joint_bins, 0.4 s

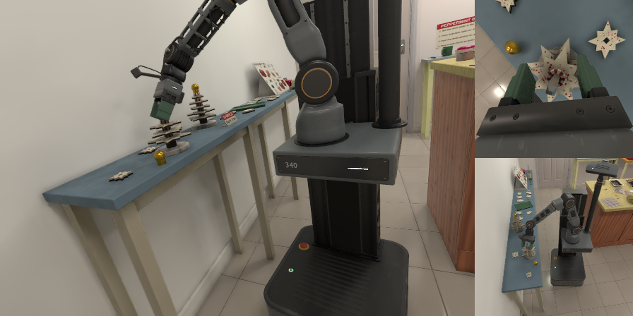R joints 70 10 113 -137 -41 -78, 299 -408 983, 54 -20 -82, -35 -94 0, 61. Torso joints 424. Base. Camera 752 226 1042, -74 -60 -32, -57 80 -20

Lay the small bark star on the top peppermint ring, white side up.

132 143 80 117 83 123 199 128 128 128 128
